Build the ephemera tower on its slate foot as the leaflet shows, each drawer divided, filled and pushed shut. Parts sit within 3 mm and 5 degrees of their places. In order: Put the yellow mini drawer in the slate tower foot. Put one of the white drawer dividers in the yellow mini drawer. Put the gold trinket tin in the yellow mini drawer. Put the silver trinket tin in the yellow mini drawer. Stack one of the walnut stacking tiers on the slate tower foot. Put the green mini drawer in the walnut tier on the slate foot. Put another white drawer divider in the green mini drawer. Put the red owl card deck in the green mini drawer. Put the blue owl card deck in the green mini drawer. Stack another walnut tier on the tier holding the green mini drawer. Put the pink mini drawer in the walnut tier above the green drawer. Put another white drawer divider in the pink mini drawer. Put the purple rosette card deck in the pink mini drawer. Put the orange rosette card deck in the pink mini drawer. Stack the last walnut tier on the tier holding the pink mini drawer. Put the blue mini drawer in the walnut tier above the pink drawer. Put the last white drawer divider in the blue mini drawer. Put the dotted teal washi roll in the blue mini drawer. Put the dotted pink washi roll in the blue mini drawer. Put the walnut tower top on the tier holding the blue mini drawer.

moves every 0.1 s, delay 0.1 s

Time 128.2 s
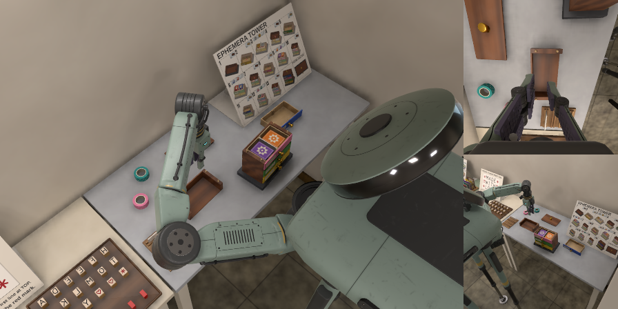C554 R471759430500600501575500434020e471716342

R466530482e501520484
R478538489500501500500e499522489
R489540495e498521494
R496533499
R499522500
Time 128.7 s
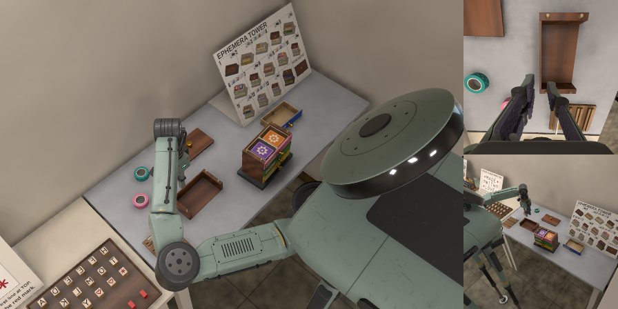C554 R460778425501600500575500434020e471727336

R501512500
hold
hold
hold
R500507501499500501500
R501514502
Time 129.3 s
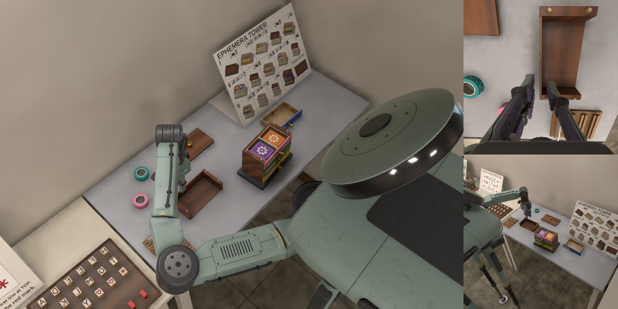C554 R460780425500600500575500434020e470729336

R501519502
R500518500
R500516500e500506498
R500514500500499500480e500503499
R500508500
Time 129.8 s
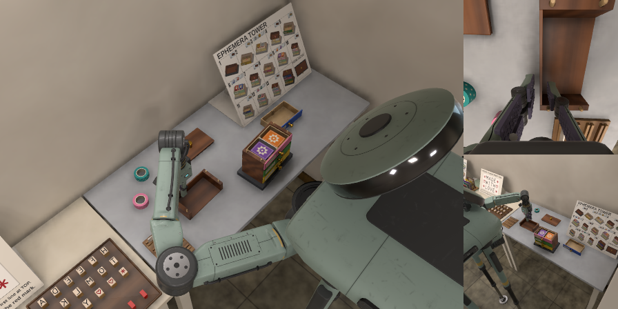C554 R461789426499600500575500434020e470733336

R500504500
hold
hold
hold
hold
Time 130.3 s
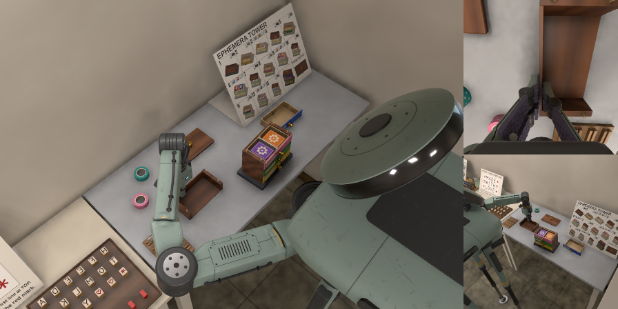C554 R460791426499600499575500434004e470733336

hold
R500489500
R500476500
R500462500
R500452500e502475503
